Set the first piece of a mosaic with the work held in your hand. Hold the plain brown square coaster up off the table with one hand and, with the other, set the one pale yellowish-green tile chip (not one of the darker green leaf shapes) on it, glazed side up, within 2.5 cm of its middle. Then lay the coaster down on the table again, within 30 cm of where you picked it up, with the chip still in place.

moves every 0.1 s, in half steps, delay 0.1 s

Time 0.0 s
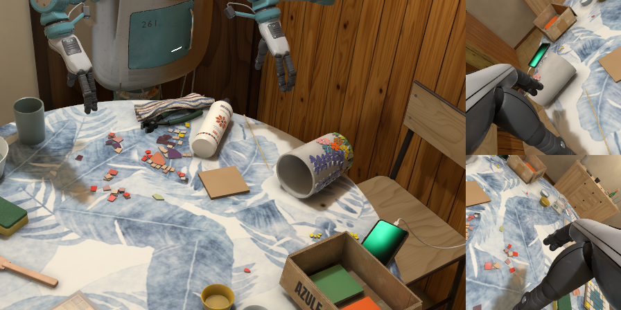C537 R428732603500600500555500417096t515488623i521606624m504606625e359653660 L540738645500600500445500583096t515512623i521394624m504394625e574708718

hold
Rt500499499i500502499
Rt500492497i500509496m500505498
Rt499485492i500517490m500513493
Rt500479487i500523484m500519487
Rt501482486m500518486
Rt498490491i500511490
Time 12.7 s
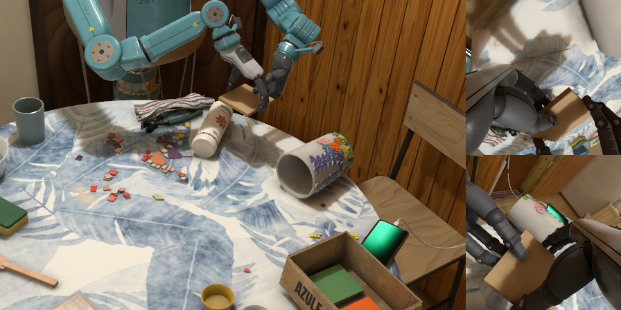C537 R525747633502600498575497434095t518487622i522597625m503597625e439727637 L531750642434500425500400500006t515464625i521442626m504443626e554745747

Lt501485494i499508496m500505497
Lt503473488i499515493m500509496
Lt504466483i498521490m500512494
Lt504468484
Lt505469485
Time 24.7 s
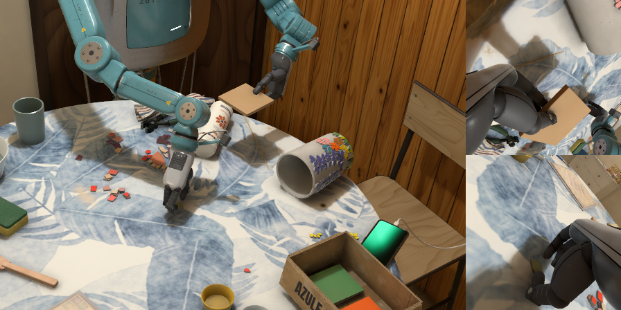C537 R486786572500600500464500407014t517526606i517567608m507544574e434727635 L531750642434499425491401509002t516462624i518444625m503445625e554746750

hold
R501502502
hold
hold
Rt500503500i500497500
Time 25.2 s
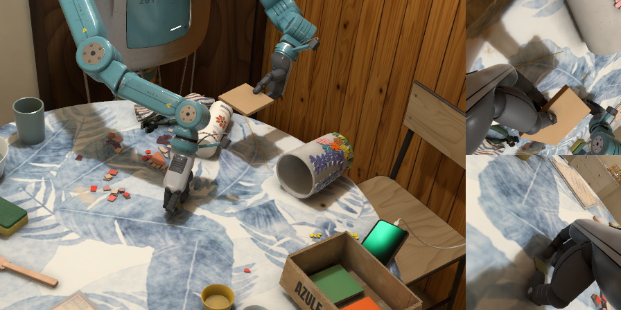C537 R487788572500600500464500407014t517526606i517567608m507544574e434728635 L531750642434499425491401509002t516462624i518444625m503445625e554746750

R499502498t500505500i500495500
hold
R500500500i500495500
Rt500502500i500495500
Ri500495500
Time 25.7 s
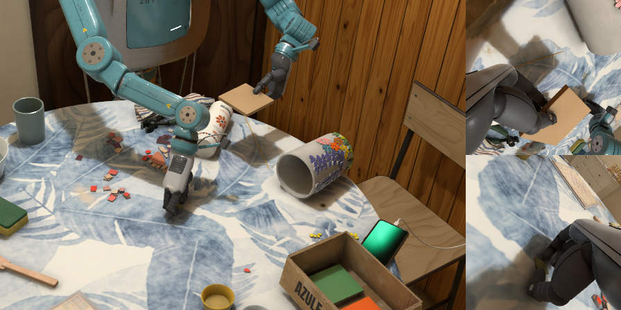C537 R487788572500600500464500407006t517531606i518562608m507544574e434728635 L531750642434499425491401509002t516462624i518444625m503445625e554746750

Rt500502500i500495500
Rt500500499i500499499m500500499
Rt501503498i501497498m500500497
Ri501497497
Rt501505498i501495498m500500497
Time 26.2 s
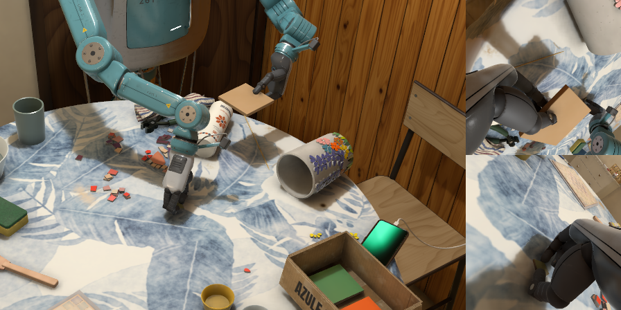C537 R487788572500600500464500407006t517531607i518560608m507544573e434728635 L531750642434499425491401509002t516462624i518444625m503445625e554746750

Rm500500497 L500500500
R500496500m500500497
R500476500500496500500m500500497
R501450502500490500500
R506422508500482500500m500500497e461484475
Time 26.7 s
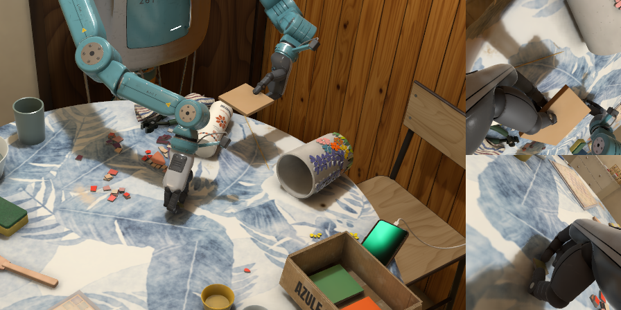C537 R487786572500600500465500406005t518532607i518560608m507544569e433727634 L531750642434499425491401509002t516462624i518444625m503445625e554746750

R512406519500474500500e460478471
R522410536500466500500
R530422550501462502500m500500497
R535438557501460502500
R538446560501460502500
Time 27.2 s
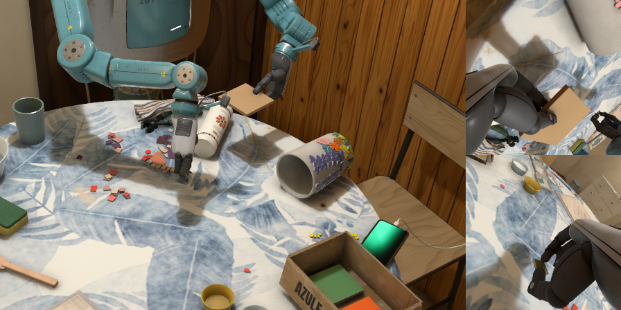C537 R492762581500600499493499400005t518532607i518560608m507544565e424723628 L531750642434499425491401509002t516462624i518444625m503445625e554746750

R540450564502460499500m500501499
R538450564502460499500
R537450562500460500500e503482492
R540452564501460502500
R541456567503460501500
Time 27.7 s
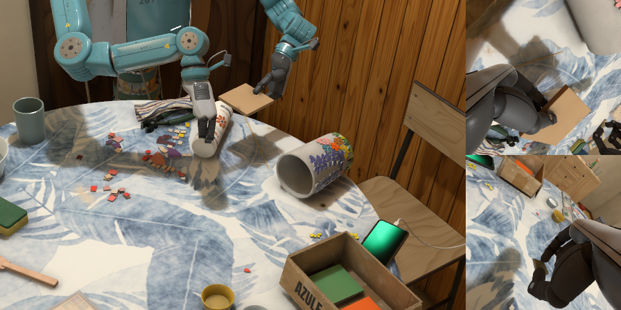C537 R502749597500600499530499405006t518532607i518560608m507545563e424720627 L531750642434499425491401509002t516462624i518444625m503445625e553746750

R546462572502462499500
R551470580500462500500
R555478590500462500500
R559490594502464499500
R557502593502466499500e543500519
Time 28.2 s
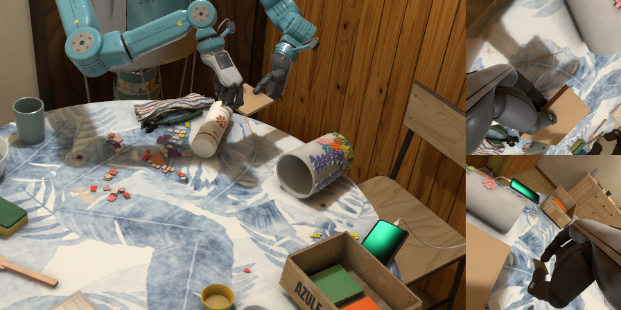C537 R515741619500600499561499421006t518532607i518560608m507545563e433719630 L531750642434499425491401509002t516462624i518444625m503445625e553746750

R548520577500472500500e534506518
R536536559500480500500e523514519
R520540531
R506532508
R500518500
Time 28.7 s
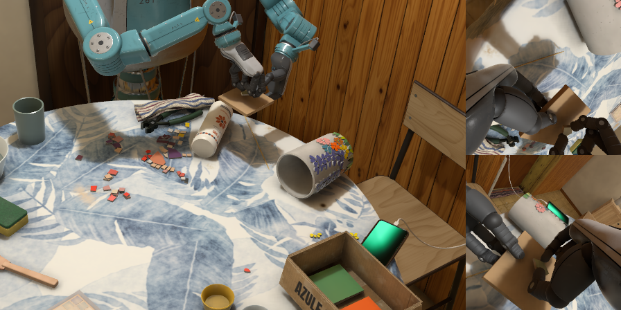C537 R525748634500600499575500433006t518532607i518560608m507545563e438722633 L531750642434499425491401509002t516462624i518444625m503445625e554746750

R500508500
hold
R500500500500498500500
hold
hold
